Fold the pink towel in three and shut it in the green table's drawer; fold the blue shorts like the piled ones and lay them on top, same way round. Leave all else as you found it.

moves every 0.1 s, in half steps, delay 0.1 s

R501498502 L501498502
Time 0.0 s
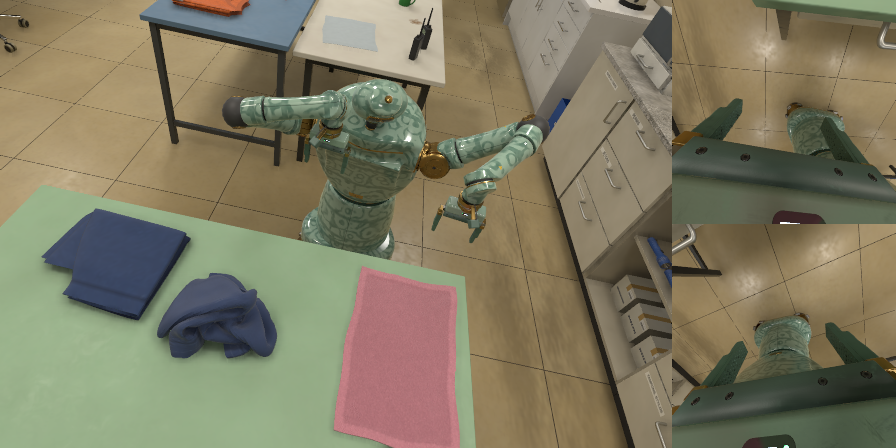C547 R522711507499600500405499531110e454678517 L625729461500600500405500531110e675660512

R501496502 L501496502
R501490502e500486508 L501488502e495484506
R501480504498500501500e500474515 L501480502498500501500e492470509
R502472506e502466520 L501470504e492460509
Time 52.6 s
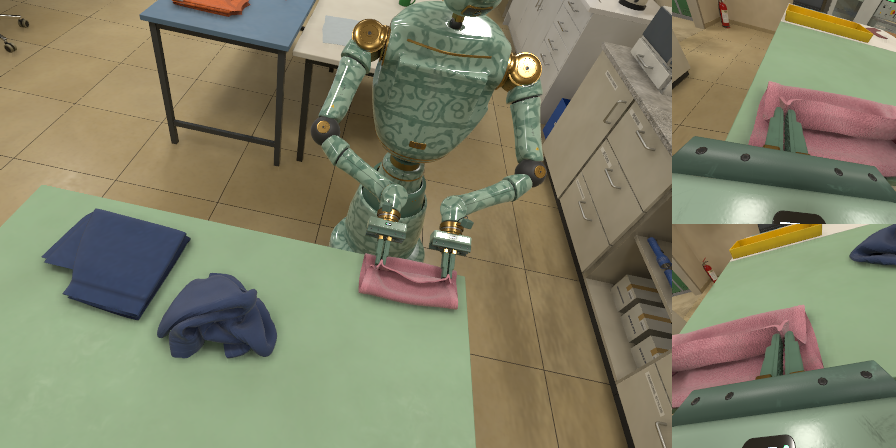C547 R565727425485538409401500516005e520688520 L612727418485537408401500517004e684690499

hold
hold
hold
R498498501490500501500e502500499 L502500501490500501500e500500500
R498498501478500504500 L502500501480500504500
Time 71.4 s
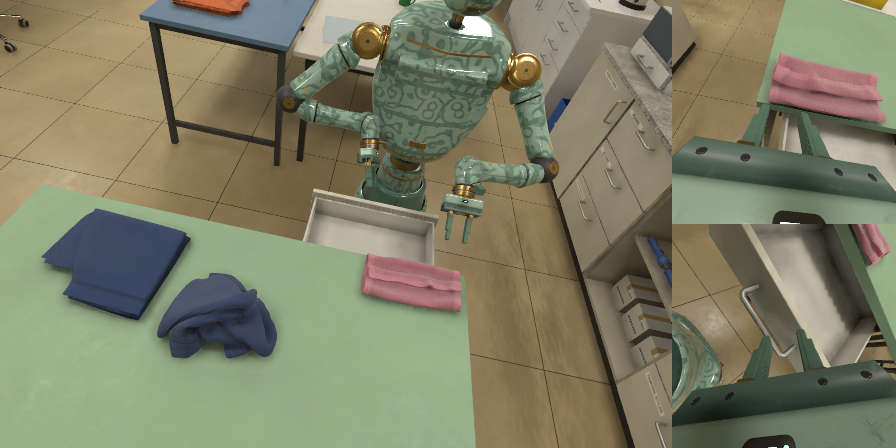C547 R568740518512569428453440435037e490690564 L621717444486558419401500517040e698691507

R498460438509530489500e521516473
R496460438509530489500e526518474 L500500500
R498460438507530488504e529520473
R498460436507530488500e533520470
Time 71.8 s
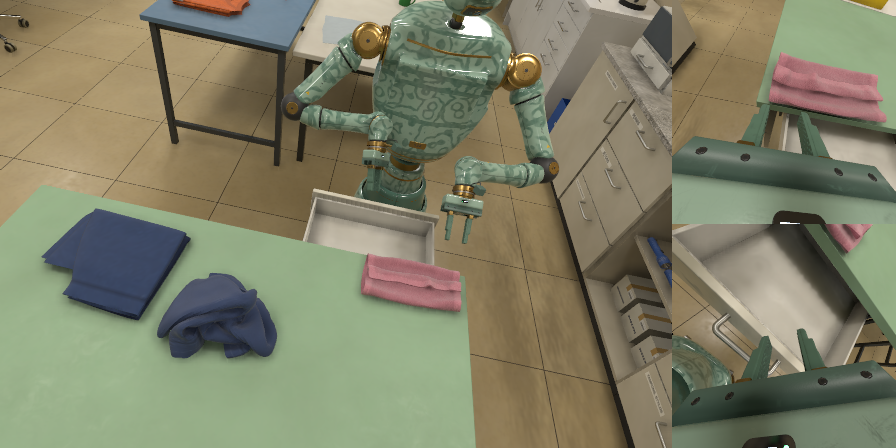C547 R567731505502573432435449444041e495693558 L621717444486558419401500517040e698691507

R498460436509528489500e538520466 L499500498
R498460438509528489500e542520465 L496500487504500499500
R499460440507528490504e548520463 L495500474508500498500
R496462438507530490500e551518460 L493500469510498497500
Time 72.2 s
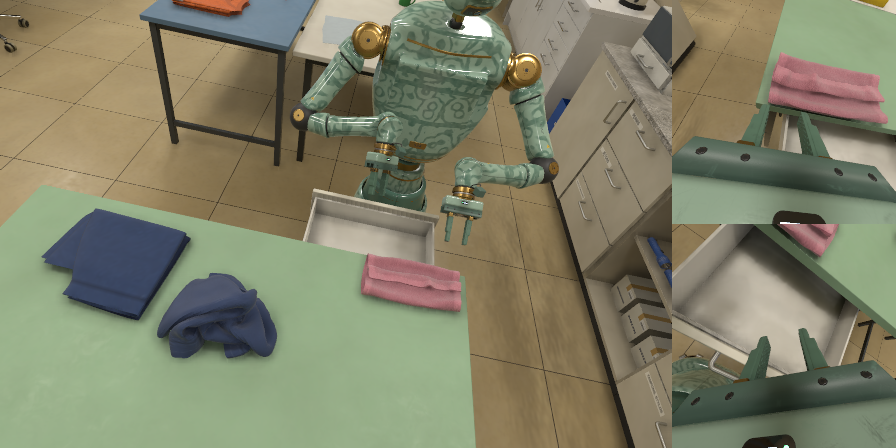C547 R566723491495577437420459456045e503697550 L620717442486559421401500517040e697691506

R498464436507528488500 L495500468510498499500
R497476434505524488500 L493500471508500500500
R497492432501518489500 L493498471508500498500
R497500428497516488500 L493500469510500497500e484482475
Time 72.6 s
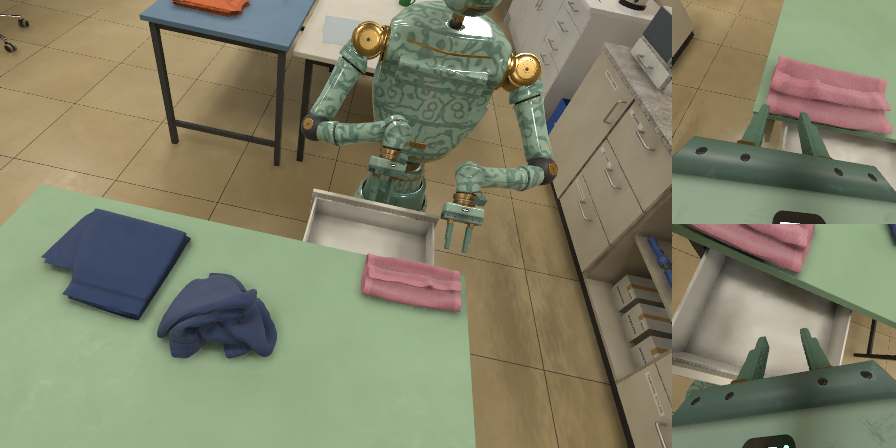C547 R566717476490581442410468471045e513700542 L619717435487565425401500516040e694689502

R497500426497516488500 L493500469510500499500
R497500428497516488500 L495500468508500500500
R497500428497516488500 L495498470508500500503
R496500428497516488500 L493498471508500498500
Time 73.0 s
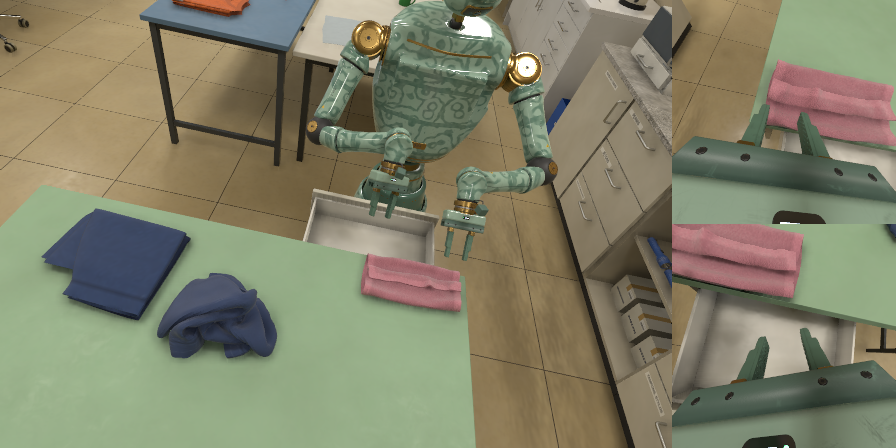C547 R565717460490581442404476483045e517698534 L617718428488570429401500516040e690686497

R496500428497516488500e516480462 L491500469510500497500
R497500428497516488500e518478461 L493500469510500499500
R497500428497516488500 L493500471508500500500
R497500428497514488500 L495500470508500498500
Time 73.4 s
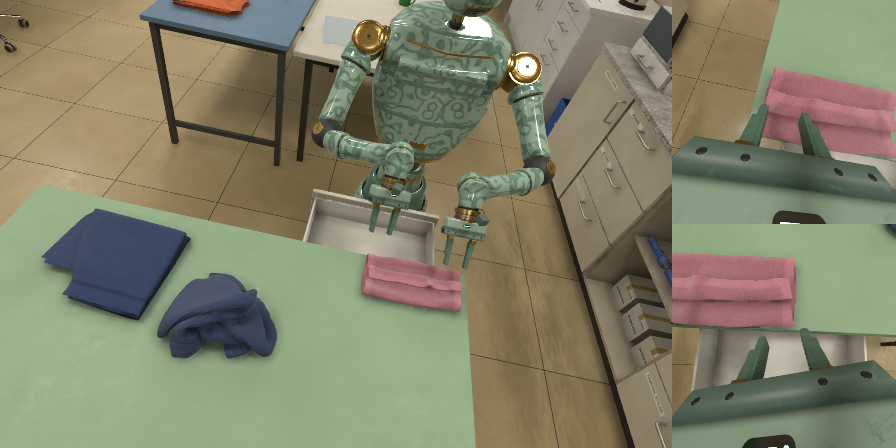C547 R564717444490581443401485496045e521694526 L615718421489575434401500516043e685683493

R497500428497514488500 L493498471508500498500
R495500426497516488500 L493500469510500499500
R496500428497516490500 L493500469510500499500
R497500428497516490500 L493498471508500498500
